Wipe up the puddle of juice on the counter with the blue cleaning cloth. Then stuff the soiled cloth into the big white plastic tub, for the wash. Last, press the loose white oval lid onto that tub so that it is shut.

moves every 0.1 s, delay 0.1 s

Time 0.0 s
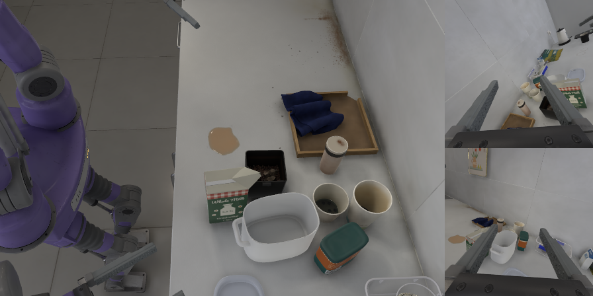C555 R477645294584507554555490417080e391595345 L493627428563507422428543445080e367595428

hold
L509507501500498502500
L522518502501495506500
L534527503501493510500
L540531504502491511500
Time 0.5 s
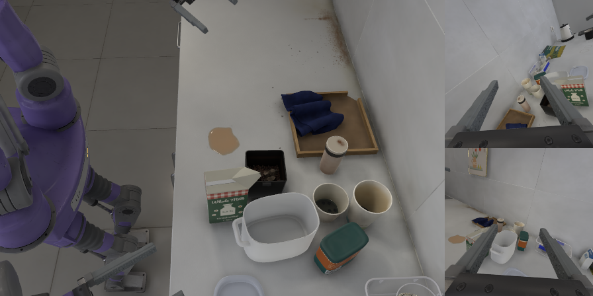C555 R477645294584507554555490417080e391595345 L498631428565510425428540443080e369595429

L541534505502490511500
L540535505502490512500
L539535505502490513500
L538536506502489514500
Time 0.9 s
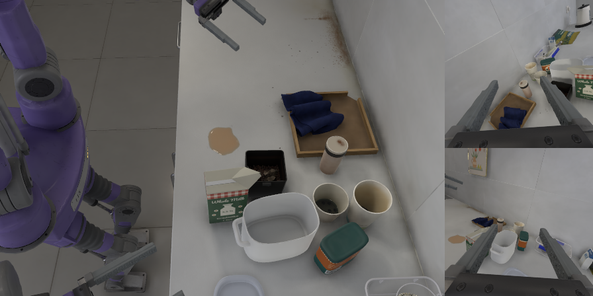C555 R477645294584507554555490417080e391595345 L517647430572525436431528433080e380594436

L537537507503489514500
L536537507503489513500
L535538507502489513500
L533538507502488514500
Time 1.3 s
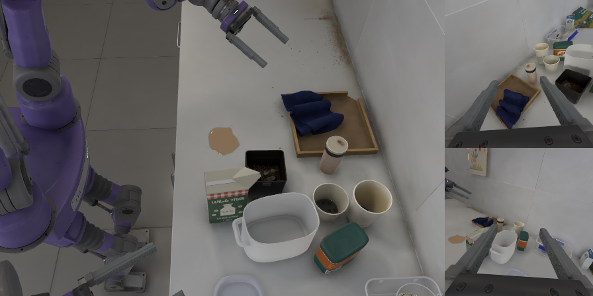C555 R477645294584507554555490417080e391595345 L534663433575542449438517424080e394596440

L530537507503488514500
L528536507503489514500
L526536507502489514500
L525536507502489514500
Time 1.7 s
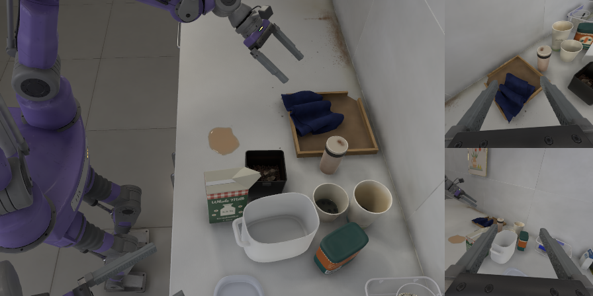C555 R477645294584507554555490417080e391595345 L547680435571559463449508414080e408601442

L524536507502489514500
L522536506502488514500
L519532505502489512500
L515526505502492510500
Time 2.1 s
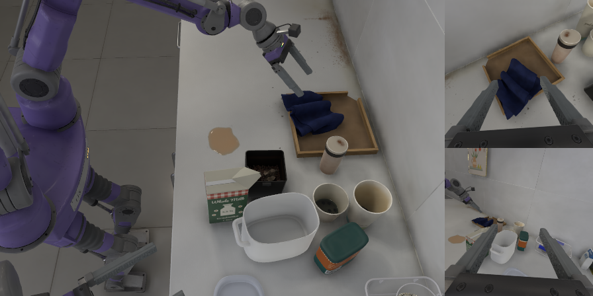C555 R477645294584507554555490417080e391595345 L557696438563574476463501407080e422608442

L509517504501495507500
L504507501501497503500
hold
L499500500500500500500
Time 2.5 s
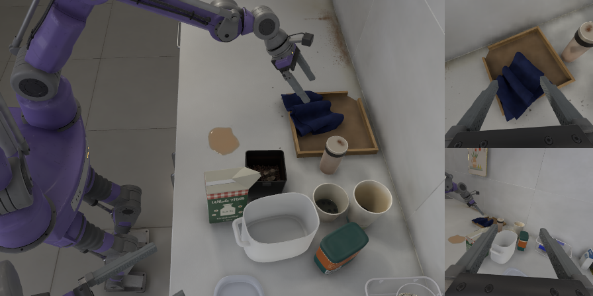C555 R477645294584507554555490417080e391595345 L561702439558579482469500405080e429614442

hold
hold
L504507499
L509519498
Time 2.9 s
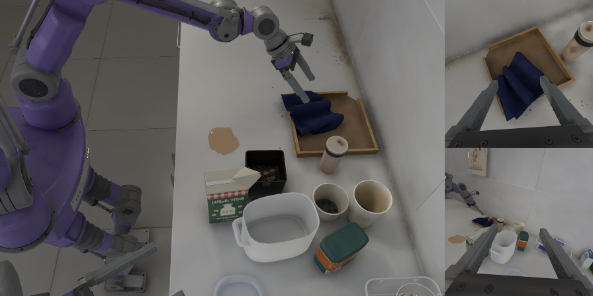C555 R477645294584507554555490417080e391595345 L561702439558579481469500405080e429614442

L513529498
L514534498
L511533498
L508529498
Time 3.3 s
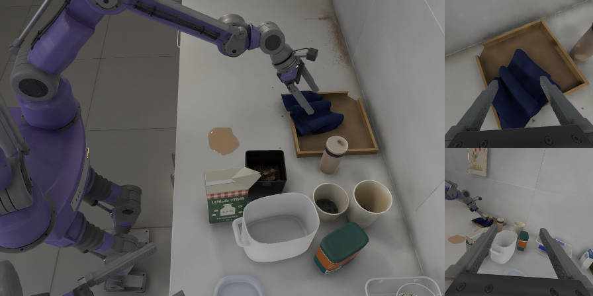C555 R477645294584507554555490417080e391595345 L566715438558579481469500405080e436620442

L505523499
L503518499
L502511500
L500505500
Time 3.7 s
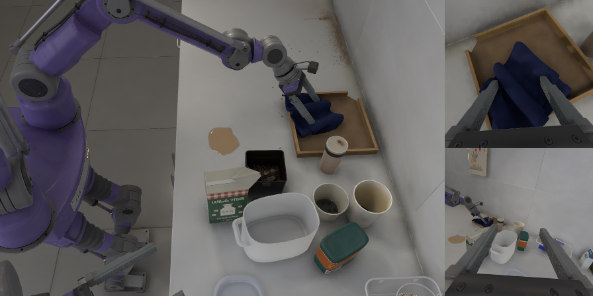C555 R477645294584507554555490417080e391595345 L568724438558579481469500405080e442626442

hold
hold
L501500500500500501460
L501500500500500501490
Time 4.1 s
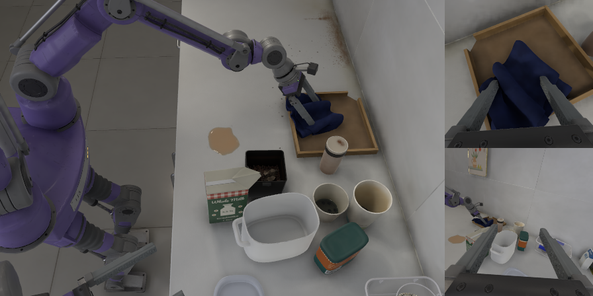C555 R477645294584507554555490417080e391595345 L568725438558579482469500405080e442627442

L500501500500500500490
L500501500500500500490
L500500500499500500490
L500500499499500500490
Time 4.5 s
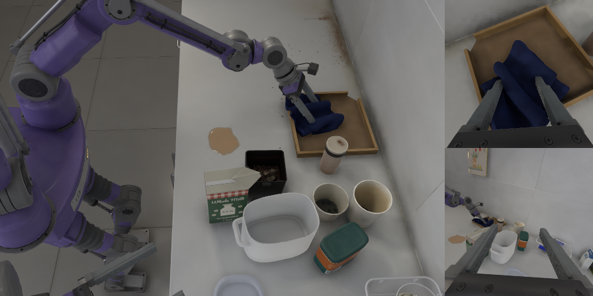C555 R477645294584507554555490417080e391595345 L568725438558579482469500405060e442627442

L500500500500500500490
L500500500500500500490
L500500500500500500490
L500500500500500500490
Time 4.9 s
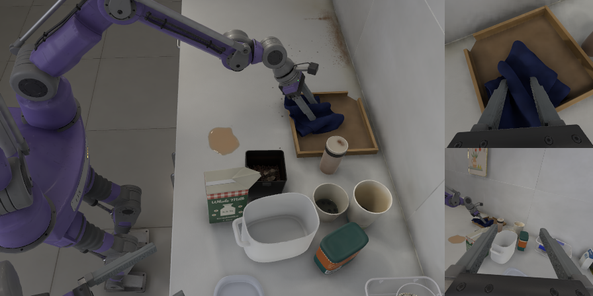C555 R477645294584507554555490417080e391595345 L568725438558579481469500405040e442627442

L500500500500500500490
L500500500500500500490
L500500500500500500490
L500500500500500500490
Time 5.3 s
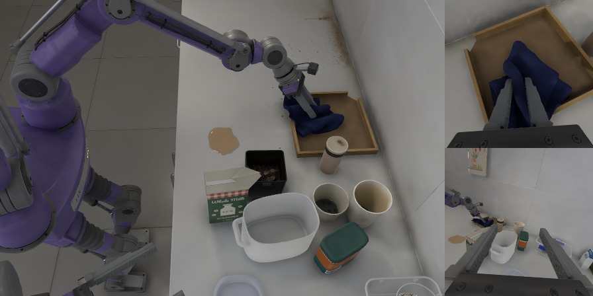C555 R477645294584507554555490417080e391595345 L568725438558579481469500405020e442627442

L500500500500500500490
L500500500500500500493
L500500500500500500494
hold
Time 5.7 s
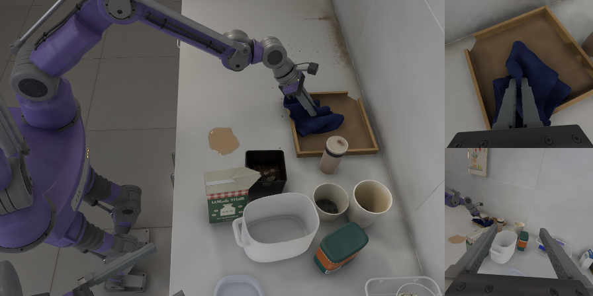C555 R477645294584507554555490417080e391595345 L568725438558579481469500405008e442627442

hold
hold
L498484499500501501500
L496467498500502502500
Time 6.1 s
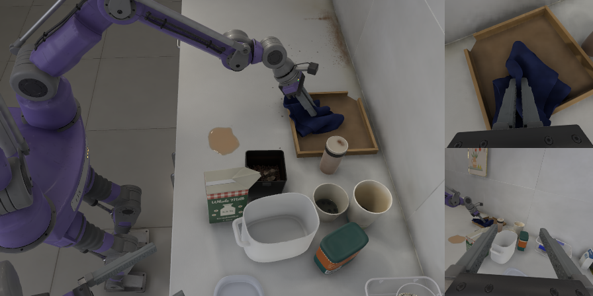C555 R477645294584507554555490417080e391595345 L568724438558579481469500405008e442627442

L493456498501502502500
L491453497501503501500
L486453495501503501500
L480456493501503502500
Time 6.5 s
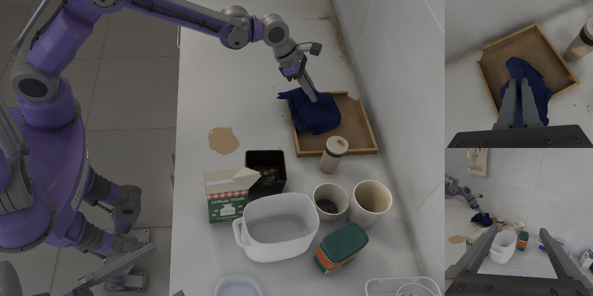C555 R477645294584507554555490417080e391595345 L565705437555581480465500406008e435619442

L470463490501504502500
L463471488500504502500
L457481486500504502500
L453490484501504502500
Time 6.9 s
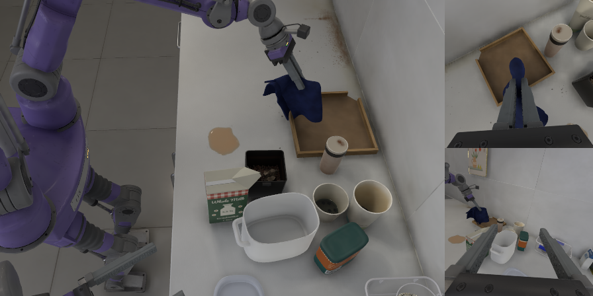C555 R477645294584507554555490417080e391595345 L551690432551583478460500408008e422608440

L452497484501503502500
L452502485501503502500
L453510485501504503500
L456518485500504503500
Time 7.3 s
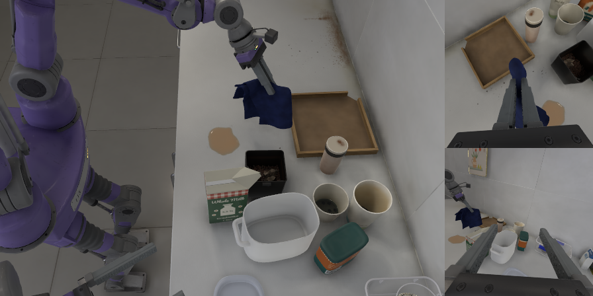C555 R477645294584507554555490417080e391595345 L529689426548584477456501410008e405599439

L462528488500503502500
L469536490
L478542493
L485545495
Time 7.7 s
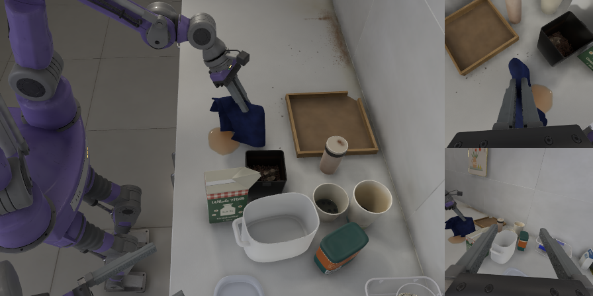C555 R477645294584507554555490417080e391595345 L514702421546585476453500412008e397597438

L490543497
L493537498
L495528498
L497520499
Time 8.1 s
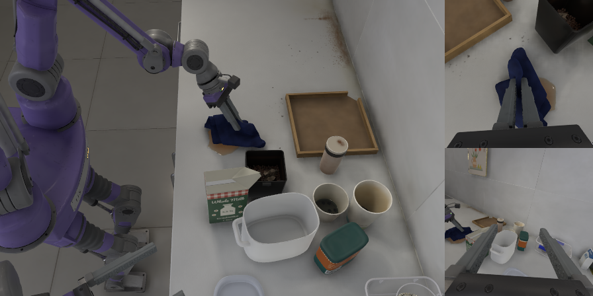C555 R477645294584507554555490417080e391595345 L510720420546585476453500412008e407600438

L498511499
hold
hold
hold
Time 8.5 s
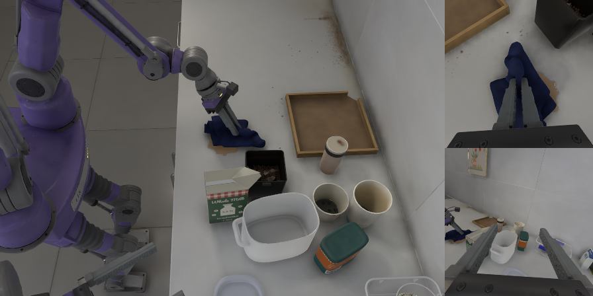C555 R477645294584507554555490417080e391595345 L509724419546586476453500412008e411602437

L500501492
L500501477
L495501468
L485501468
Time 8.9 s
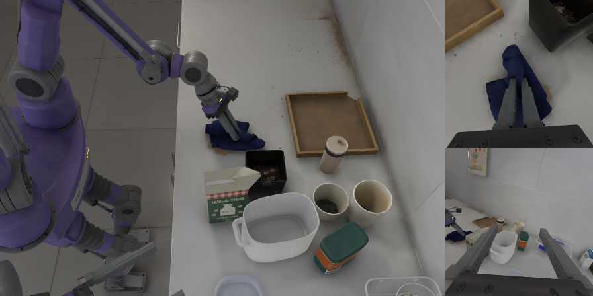C555 R477645294584507554555490417080e391595345 L509724413546586476453500412008e411602436

L475501476
L468501486
L466501498
L466501510
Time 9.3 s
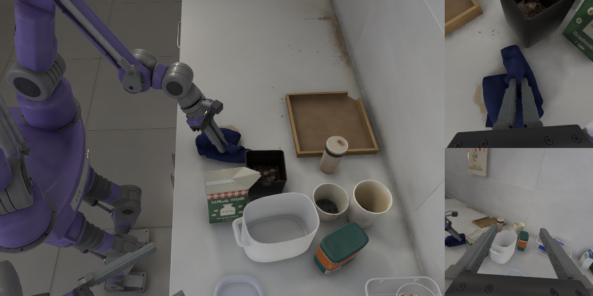C555 R477645294584507554555490417080e391595345 L497724405546586476453500412008e406600434

L472501521
L481501529
L492501534
L504502535
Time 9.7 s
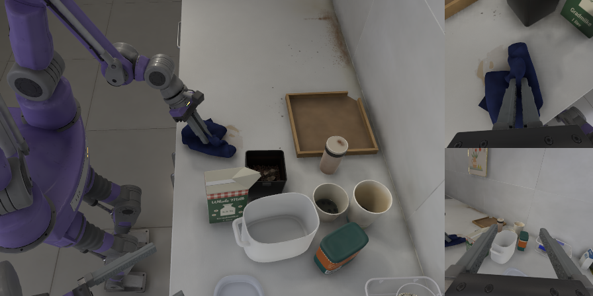C555 R477645294584507554555490417080e391595345 L487724415546585475453500412008e398597437

L516502531
L527501524
L533501514
L536502502
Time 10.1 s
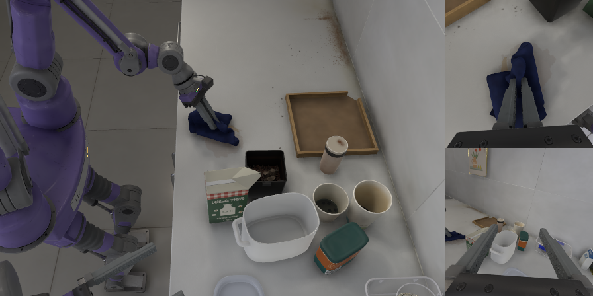C555 R477645294584507554555490417080e391595345 L495725426545586475453499412008e402598439

L534502490
L530501479
L521501470
L509502464
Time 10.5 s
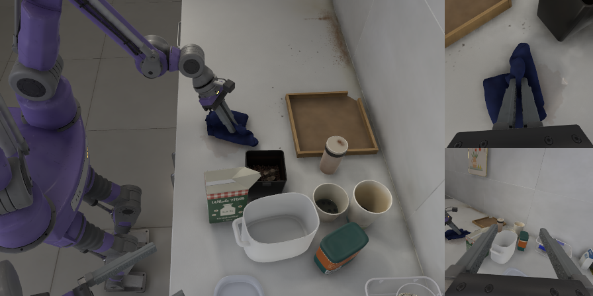C555 R477645294584507554555490417080e391595345 L508725421545586476453500412008e410602438

L496501464
L484501469
L475501478
L470501489
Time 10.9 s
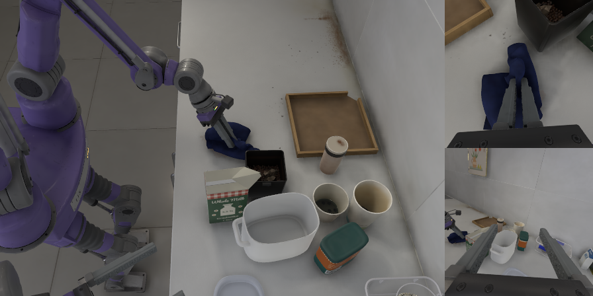C555 R477645294584507554555490417080e391595345 L504725408546586476453501412008e410602435

L470501500
L474502510
L481502517
L490501521
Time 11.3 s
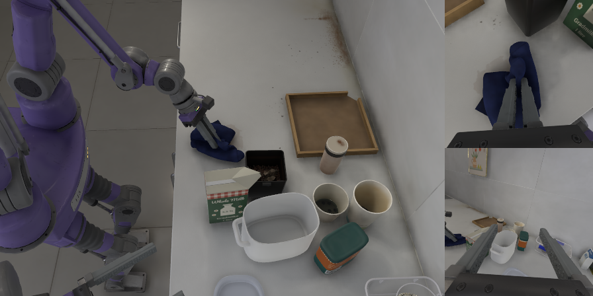C555 R477645294584507554555490417080e391595345 L493725410546585476453500412008e403599435

L498501522
L506502520
L512502515
L516502509
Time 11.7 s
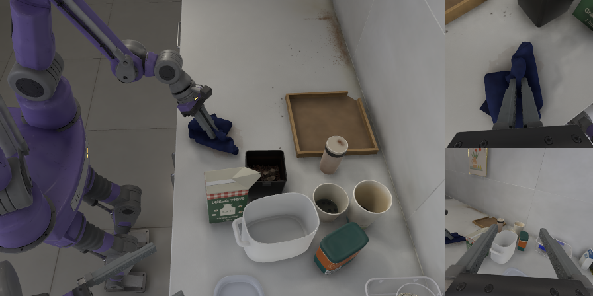C555 R477645294584507554555490417080e391595345 L493725419546585475453500412008e402598437

L517502503
L516502497
L512502492
L507501489
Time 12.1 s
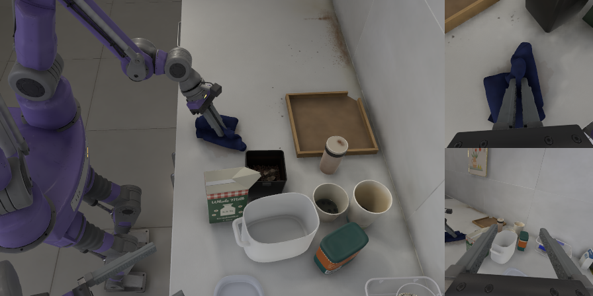C555 R477645294584507554555490417080e391595345 L499725419545586476453500412008e406600438

L504501490
hold
hold
hold
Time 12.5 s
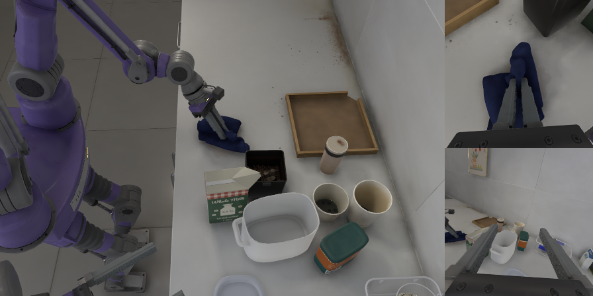C555 R477645294584507554555490417080e391595345 L500725417546586476453500412008e406600437

hold
L502484496500501500500
L502464495500503500500
L501452496500503500500
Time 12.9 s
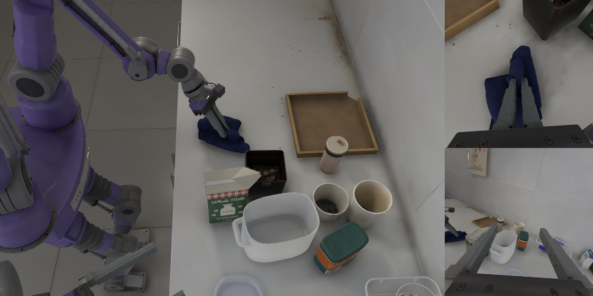C555 R477645294584507554555490417080e391595345 L500723417545586476453500412008e404599437

L501448497499503500500
L501446496499504499500
L501445497499504499500
L501445496499503499500
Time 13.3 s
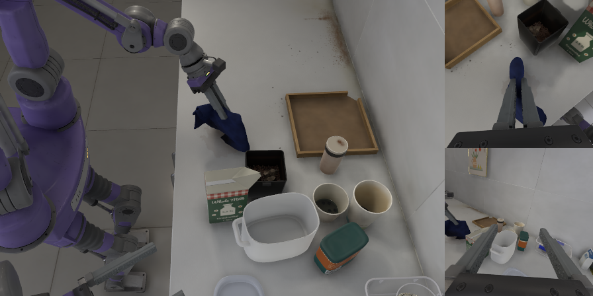C555 R477645294584507554555490417080e391595345 L501697415544586473448500415008e386595438

L501445496500503499500
L502446494500504499500
L504447491499504500500
L508450483499504500500
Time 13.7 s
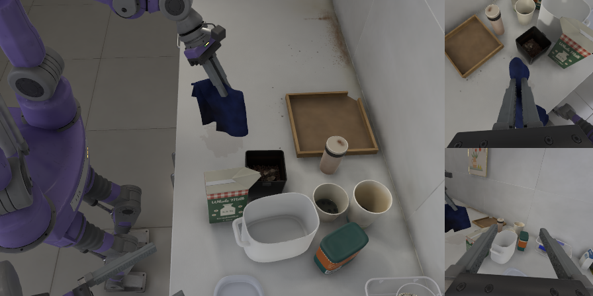C555 R477645294584507554555490417080e391595345 L501674413543585471444500417008e375594439

L512455474500504499500
L516466463500505499500
L519478455499505499500
L521489451499504499500
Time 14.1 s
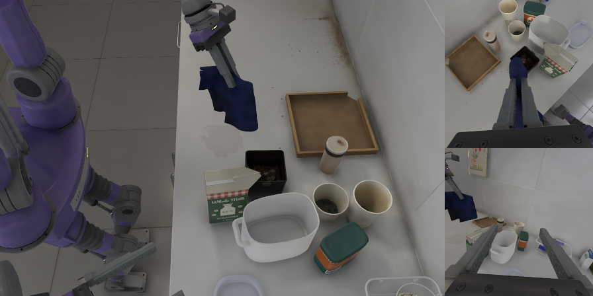C555 R477645294584507554555490417080e391595345 L506657400541585468438500421008e377594440

L521497450499504499500
L521502450499504500500
L521503450499503500500
L521503450499503499500
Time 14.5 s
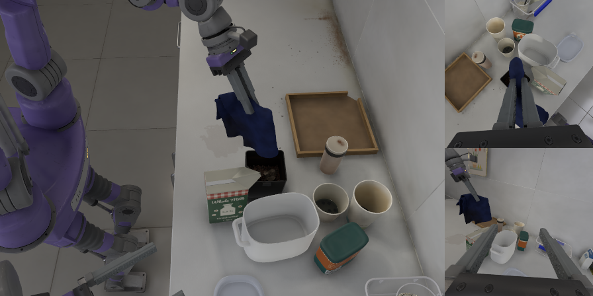C555 R477645294584507554555490417080e391595345 L514655381540585465435500424008e391596436

L521503449499504499500
L521503450499504499500
L521503450500503500500
L520503453500503500500
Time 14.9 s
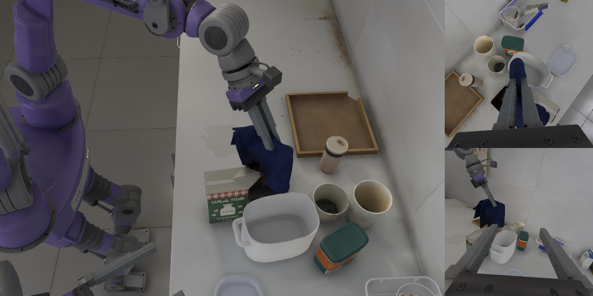C555 R477645294584507554555490417080e391595345 L525657356539584463431500428008e406600428

L519503456499503499500
L515502464499503499500
L511501473
L506501485
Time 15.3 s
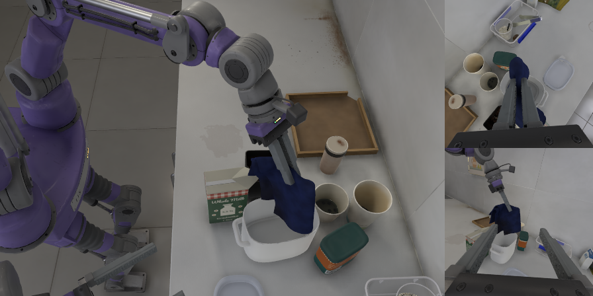C555 R477645294584507554555490417080e391595345 L532658339537584461428500431008e419609417

hold
hold
L499499501499501500500
hold
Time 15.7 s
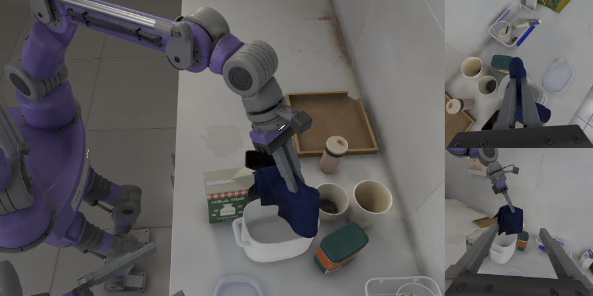C555 R477645294584507554555490417080e391595345 L533658336537584461428500431008e421611415

L500500500
hold
hold
hold
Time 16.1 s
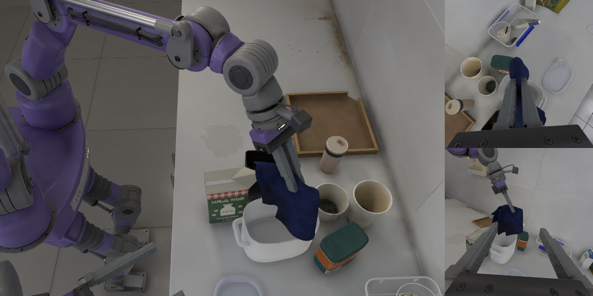C555 R477645294584507554555490417080e391595345 L533658336537584460428499431008e421611415

hold
hold
hold
hold
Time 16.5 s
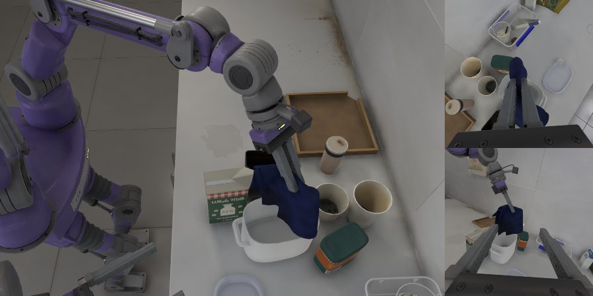C555 R477645294584507554555490417080e391595345 L533658336537584460428499431008e421611415

hold
hold
hold
hold
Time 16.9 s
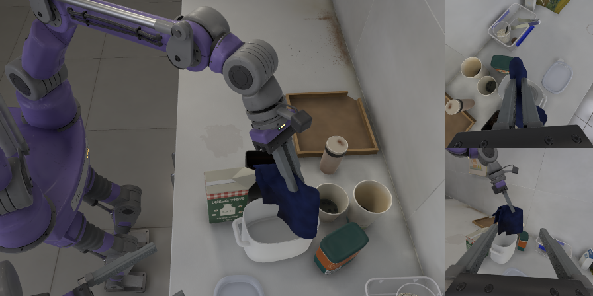C555 R477645294584507554555490417080e391595345 L533658336537584460428499431008e421611415

hold
hold
hold
hold
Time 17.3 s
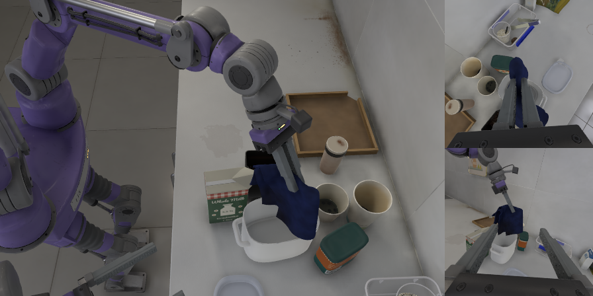C555 R477645294584507554555490417080e391595345 L533658336537584460428499431008e421611415

hold
hold
hold
hold
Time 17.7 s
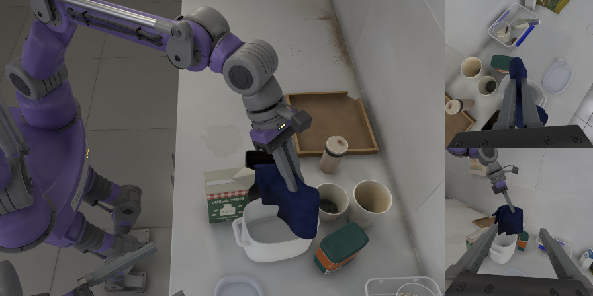C555 R477645294584507554555490417080e391595345 L533658336537584460428499431008e421611415

hold
hold
hold
hold
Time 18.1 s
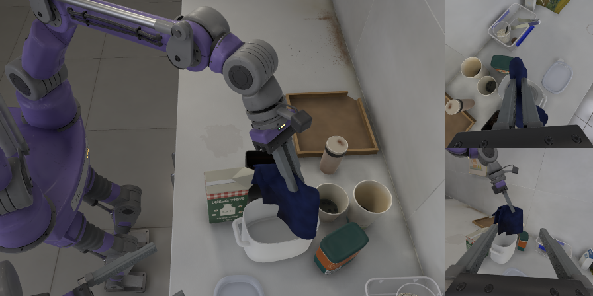C555 R477645294584507554555490417080e391595345 L533658336537584460428499431008e421611415

hold
hold
L502516500503501502500
L502533499505501504500
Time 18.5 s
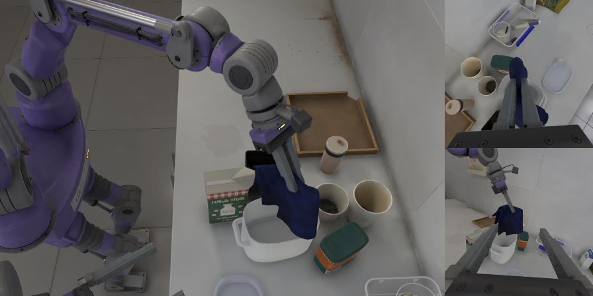C555 R477645294584507554555490417080e391595345 L533659336537584460428499431008e421611415

L502541499505500505500
L501543500505500505500
L501543501505500504500
L500543501504500503500
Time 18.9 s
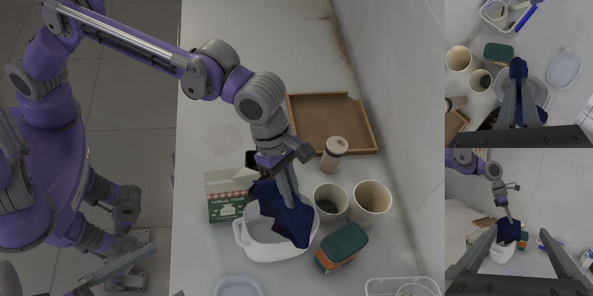C555 R477645294584507554555490417080e391595345 L533675336532589466427500431008e425616412

L500543500504500504500
L500543500505500505500
L500543501505501505500
L499542501505501504500
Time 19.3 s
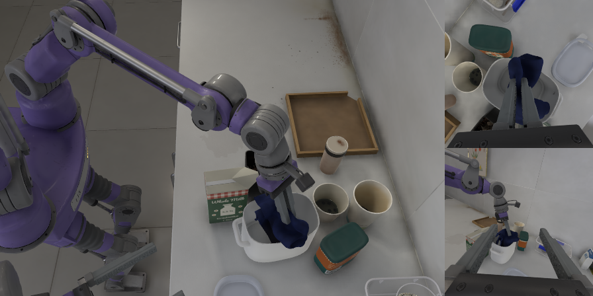C555 R477645294584507554555490417080e391595345 L534696336526593473428500431008e430621409

L500541501505500504500
L500538500505500504500
L500532500504500504500
L499524500503500503500
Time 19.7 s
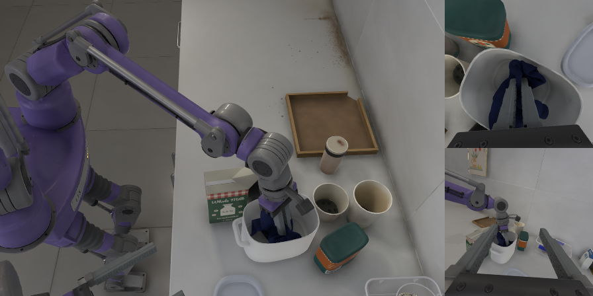C555 R477645294584507554555490417080e391595345 L534713337520596480428501431008e435629405

L500513501
hold
hold
hold
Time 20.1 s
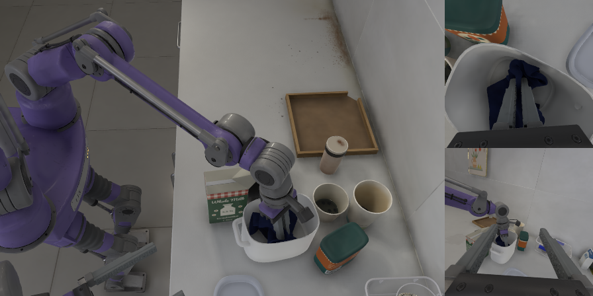C555 R477645294584507554555490417080e391595345 L534718337518597482428501431008e437633403

hold
L500500500500500500536
hold
hold
